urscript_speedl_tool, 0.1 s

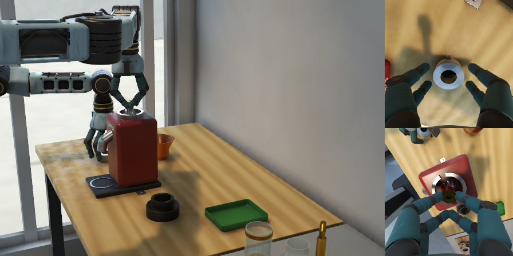R -164 401 1364, 0 100 -1, 100 0 5, 16, tips 18 -16 129, 19 17 130, -19 5 127, -19 -4 127. L -264 614 1553, 0 100 0, -64 0 -77, 66, tips 19 41 131, 19 -41 131, -19 -41 131, -19 41 131. Base. Camera 642, 0 33 95, 100 -1 0

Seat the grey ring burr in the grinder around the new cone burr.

speedl(in_tool([0.002, -0.037, 0.000, 0.00, -0.04, 2.00]), a=5) # right
rq_move(253) # right
set_thumb([0.000, 0.000, 0.000]) # right
set_index([0.000, 0.000, 0.000]) # right
set_middle([0.000, 0.000, 0.000]) # right
set_ring([0.000, 0.000, 0.000]) # right
speedl(in_tool([0.000, 0.000, 0.000, 0.00, 0.00, 0.00]), a=5) # left
rq_move(104) # left
set_thumb([0.000, 0.000, 0.000]) # left
set_index([0.000, 0.000, 0.000]) # left
set_middle([0.000, 0.000, 0.000]) # left
set_ring([0.000, 0.000, 0.000]) # left
set_base([0.000, 0.000, 0.00])
